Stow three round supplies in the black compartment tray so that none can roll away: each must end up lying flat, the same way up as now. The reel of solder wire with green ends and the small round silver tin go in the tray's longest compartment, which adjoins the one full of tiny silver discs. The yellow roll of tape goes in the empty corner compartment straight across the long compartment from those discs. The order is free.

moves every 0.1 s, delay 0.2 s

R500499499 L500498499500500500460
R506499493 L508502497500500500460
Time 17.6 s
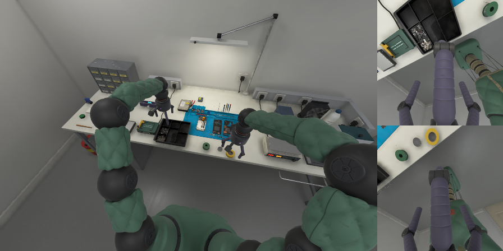C551 R561665347500600500598500480102e577559273 L465664401500600500598500480102e445574320

R514499485 L520508495500500500460
R526498473 L537516492
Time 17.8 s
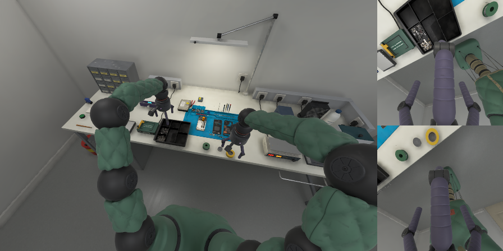C551 R561665347500600500598500480102e577559273 L465664401500600500598500480102e445574320

R537498464 L551521490
R544498457 L559525489500500500460
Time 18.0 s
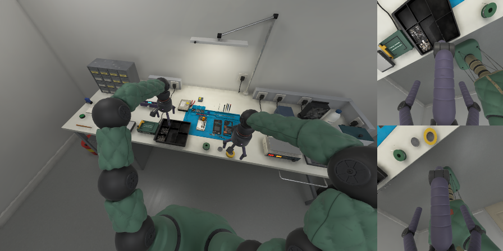C551 R564665344500600500598500480102e578559271 L469666400500600500598500480098e446574321

R547499454 L563527488500500500460
R547499453 L563528488501500500479
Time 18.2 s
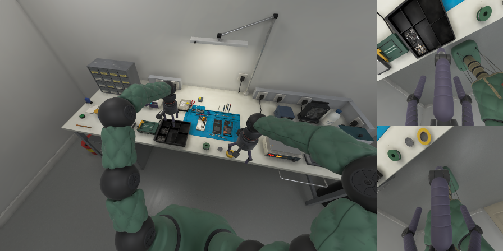C551 R570665338500600500598500480102e580558266 L477670399500600500598500480064e449575322

R545499454 L563528488
R540498459 L563528488
